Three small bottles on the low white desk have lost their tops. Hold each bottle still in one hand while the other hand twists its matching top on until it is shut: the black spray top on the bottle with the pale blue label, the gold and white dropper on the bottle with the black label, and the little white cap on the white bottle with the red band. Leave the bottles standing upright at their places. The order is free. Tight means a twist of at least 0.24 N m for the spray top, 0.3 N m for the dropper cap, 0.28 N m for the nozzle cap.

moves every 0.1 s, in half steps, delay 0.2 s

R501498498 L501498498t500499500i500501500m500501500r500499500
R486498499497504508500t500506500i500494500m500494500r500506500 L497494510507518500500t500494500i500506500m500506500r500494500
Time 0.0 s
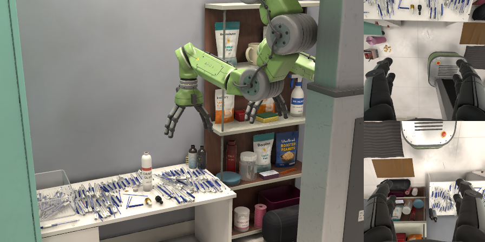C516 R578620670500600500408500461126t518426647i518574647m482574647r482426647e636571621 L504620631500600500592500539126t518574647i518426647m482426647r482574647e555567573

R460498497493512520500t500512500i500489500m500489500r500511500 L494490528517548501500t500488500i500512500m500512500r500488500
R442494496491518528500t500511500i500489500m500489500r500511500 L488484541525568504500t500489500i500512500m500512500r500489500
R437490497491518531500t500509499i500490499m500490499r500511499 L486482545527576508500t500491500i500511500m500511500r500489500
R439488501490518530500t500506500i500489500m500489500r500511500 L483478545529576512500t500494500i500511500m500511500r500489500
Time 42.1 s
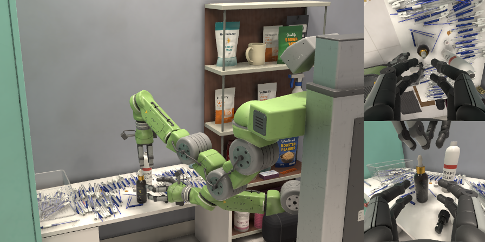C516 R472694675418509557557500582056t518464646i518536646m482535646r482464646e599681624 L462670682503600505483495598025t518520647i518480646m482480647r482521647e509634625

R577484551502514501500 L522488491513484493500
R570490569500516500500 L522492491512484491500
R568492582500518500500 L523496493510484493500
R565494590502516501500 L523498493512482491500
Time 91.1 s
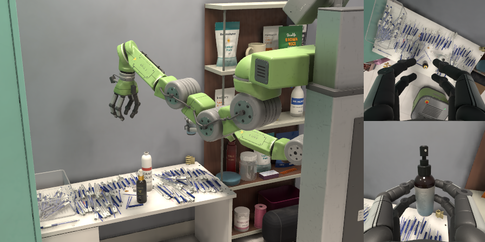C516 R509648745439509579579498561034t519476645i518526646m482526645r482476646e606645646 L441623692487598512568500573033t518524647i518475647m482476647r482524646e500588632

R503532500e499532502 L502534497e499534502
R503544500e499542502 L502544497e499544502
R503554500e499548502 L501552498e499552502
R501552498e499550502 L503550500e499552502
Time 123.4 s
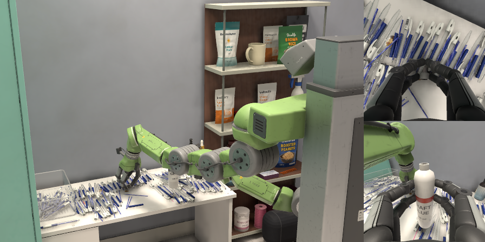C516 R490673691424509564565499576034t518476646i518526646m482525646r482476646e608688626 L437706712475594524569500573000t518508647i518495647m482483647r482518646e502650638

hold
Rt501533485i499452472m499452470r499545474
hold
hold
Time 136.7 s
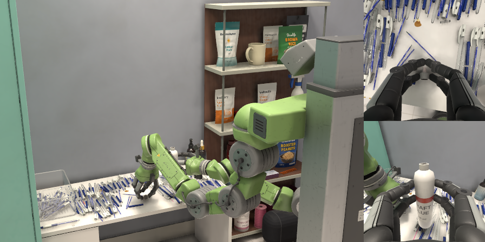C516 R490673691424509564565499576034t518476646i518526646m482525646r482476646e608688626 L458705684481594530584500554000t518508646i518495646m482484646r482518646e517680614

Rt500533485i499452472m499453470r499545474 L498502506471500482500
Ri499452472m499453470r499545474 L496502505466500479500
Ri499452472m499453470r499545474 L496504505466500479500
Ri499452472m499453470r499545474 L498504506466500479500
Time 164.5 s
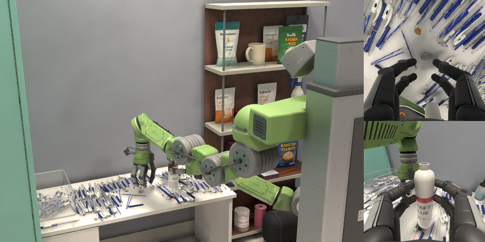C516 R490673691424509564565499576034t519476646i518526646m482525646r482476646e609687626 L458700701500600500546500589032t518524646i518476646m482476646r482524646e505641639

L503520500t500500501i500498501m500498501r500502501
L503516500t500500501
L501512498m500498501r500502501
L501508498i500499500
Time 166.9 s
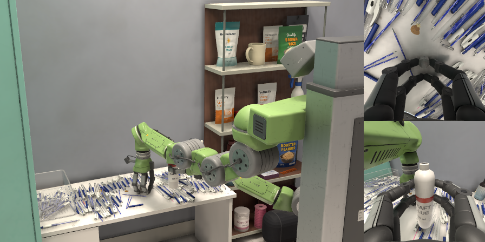C516 R490673691424509564565499576034t519476646i518526646m482525646r482476646e609687626 L458709701500600500546500589017t518516646i518483646m482494646r482505646e505645639

hold
hold
L501486498
L501470498500502500500
L500442497500512500500
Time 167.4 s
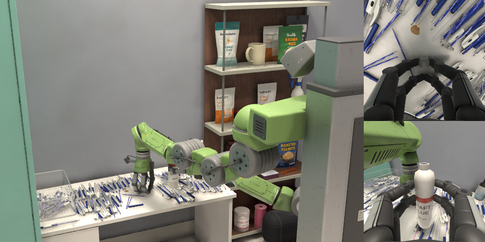C516 R490673691424509564565499576034t519476646i518526646m482525646r482476646e609687626 L458709701500600500546500589016t518515646i518483646m482494645r482505646e505645639

R498498499 L498416493500524500500
R486502495500496503500 L495394494500530500500
R470506490500494503500 L495384491500532500500
R449514484500492500500 L492380491500534500500
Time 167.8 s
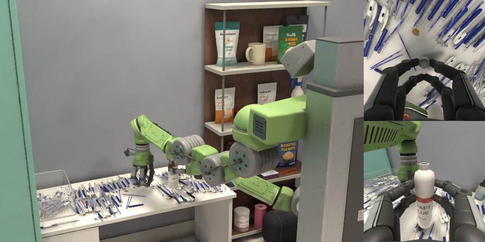C516 R490673691424509564565499576034t519476646i518526646m482525646r482476646e608687626 L457699701500600500553500585016t518515646i518483646m482494645r482505646e504640639

R430516479500492500500 L491384488500536500500
R421520478500492500500 L490398487498536499500
R421520478500490500500 L491416483498536499500
R424518484500490500500 L495442471500536500500
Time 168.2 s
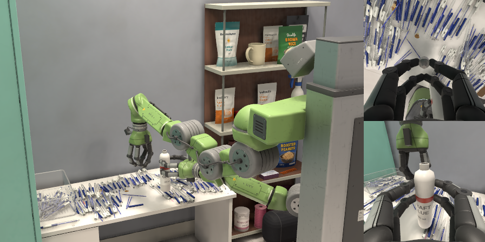C516 R480676688421508561561500579034t519476646i518526646m482525646r482476646e602685627 L455675699500600501572500569016t518515646i518483646m482494645r482505646e503625639

R428518492500492500500 L500462457500536500500
R437516497500492500500 L505478448499536502500
R451514498500492500500 L507486445499536502500
R472512501 L509496452498526499500
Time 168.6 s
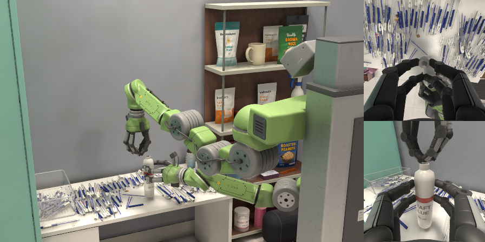C516 R464680685418508556556500583034t519476646i518526646m482525646r482476646e590680629 L454662694500600501587500549016t518515646i518483646m482494645r482505646e502617636

R487510500 L509500462498518499500
R496508499 L508506470498512499500
R498504499 L505508476498510499500
L505506486498506499500
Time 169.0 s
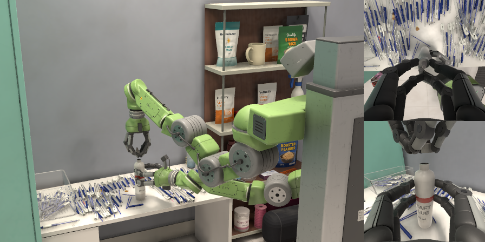C516 R457683685416508553553500585034t519476646i518526646m482525646r482476646e584677631 L455661684499600501595500530016t518515646i518483646m482494645r482505646e505621629

L505502494500504500500
R503498500e499496502 Le491532508
hold
hold
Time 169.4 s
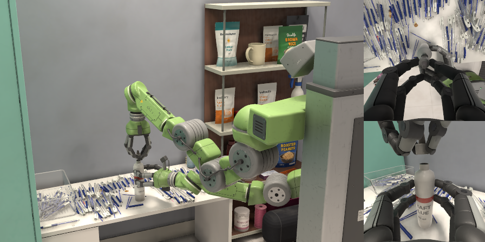C516 R456684685416508553553500585034t519476646i518526646m482525646r482476646e583677631 L455662681500600500597500526016t518515646i518483646m482494645r482505646e506623627

hold
L502504501
L502510504
L502512504
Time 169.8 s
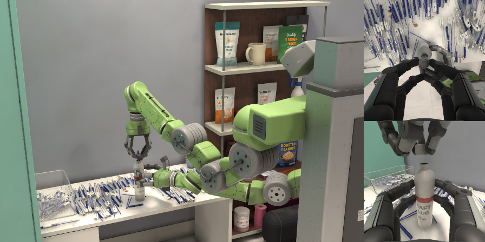C516 R456684685416508553553500585034t519476646i518526646m482525646r482476646e584676631 L456662681500600500597500525016t518515646i518483646m482494645r482505646e505627628

L500508503
L502506501
hold
hold
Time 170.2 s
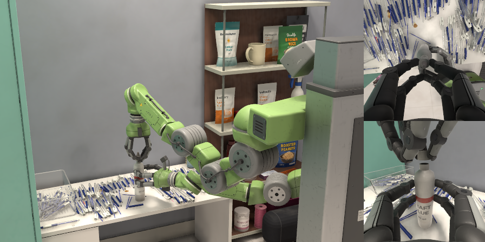C516 R456684685416508553553500585034t519476646i518526646m482525646r482476646e584676631 L455665682500600500597500525016t518515646i518483646m482494645r482505646e505629628

hold
L501500498
L501502498500498500500
L503504500500492500500
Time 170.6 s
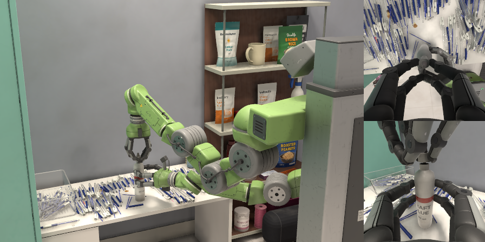C516 R456684685416508553553500585034t519476646i518526646m482525646r482476646e584676631 L455665682500600500597500525016t518515646i518483646m482494645r482505646e505629628

L504504501500484500500
L506504499500476500500
L506504499500468500500
L507506500500466500500
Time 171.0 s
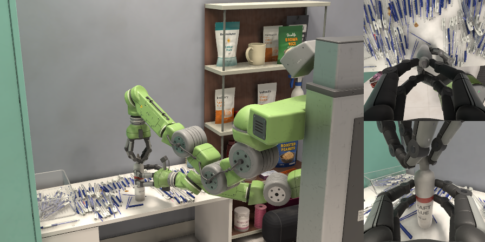C516 R456684685416508553553500585034t519476646i518526646m482525646r482476646e584676631 L456666682500600500595500533016t518515646i518483646m482494645r482505646e505630628

L506506502500466500500
L506504502500466500500e502502504
L506502502499468502500
L504502501500480500500
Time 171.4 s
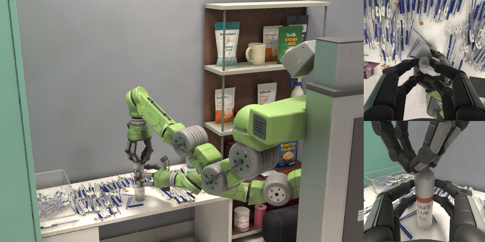C516 R456684685416508553553500585034t519476646i518526646m482525646r482476646e584676631 L457668683500600500584500554016t518515646i518483646m482494645r482505646e506629628

L503500500500492500500
hold
hold
L500500497500516500500t500477489i500532483m500529482r500471481
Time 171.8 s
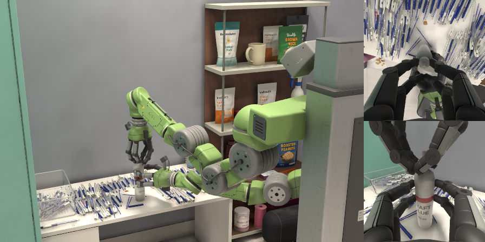C516 R456684685416508553553500585034t519476646i518526646m482525646r482476646e583676631 L457668683500600500577500564016t518515646i518483646m482494645r482505646e506629628

L498500496500534500500t500474486i500536480m500532478r500468477
L495500496500550500500i500536479m500533477r500467476
L494500495500562500500r500467477
L491500495500572500500
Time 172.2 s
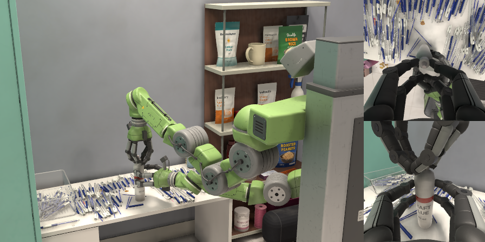C516 R456684685416508553553500585034t519476646i518526646m482525646r482476646e583676631 L457668683500600500586500552015t518514646i518484646m482495645r482504645e506630628

L491500495500576500500
L490500497500580500500
L488500499500582500500
L489500501500584500500e489500504
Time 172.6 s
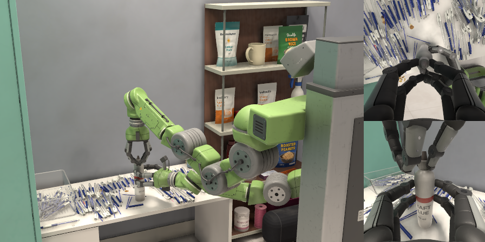C516 R456684685416508553553500585034t519476646i518526646m482525646r482476646e583676631 L455668682500600500600500503015t518514646i518484646m482495645r482504645e504632628

L490500503500584500500e492494504
L491500505500584500500e491494505
L492500507500584500500e491500508
L492500507502582501500e491500508
